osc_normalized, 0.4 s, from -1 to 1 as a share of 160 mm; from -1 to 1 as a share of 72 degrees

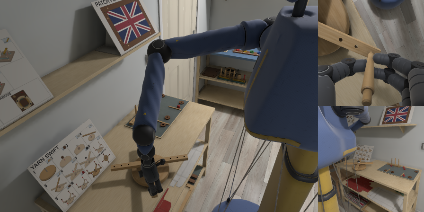R 554 338 128, -2 -4 -100, -71 71 -1, 3, tips 0 -15 159, 15 12 160, -15 9 160. Base. Camera 282 994 1112, 25 -78 -58, -96 -28 -4

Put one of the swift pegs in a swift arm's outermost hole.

[-0.004, -0.002, -0.079, 0.000, 0.000, 0.000, 1.00, 0.000, 0.000, 0.000, 0.000, 0.000, 0.000, 0.000, 0.000, 0.000, 0.000, 0.000, 0.000]
